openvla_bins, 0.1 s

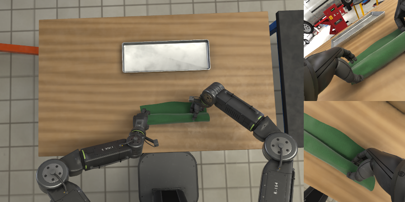R 194 69 1042, -20 85 48, -2 -50 87, 23, tips 13 20 105, 20 55 106, 5 56 106, -9 36 47, -18 35 43. L -20 88 1028, 21 6 98, 2 100 -7, 46, tips 13 -10 105, 20 -68 106, 5 -69 105, -8 -34 55, -18 -33 50. Base. Camera 1939, -1 -8 -100

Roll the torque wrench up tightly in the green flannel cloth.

128 128 128 128 128 128 26 128 128 128 128 128 128 128 128 128 128 128 128 128 128 128 129 129 132 145 128 128 144 128 128 128 128 128 128 128 128 128 128 128 128 128 128 128 128 128 128
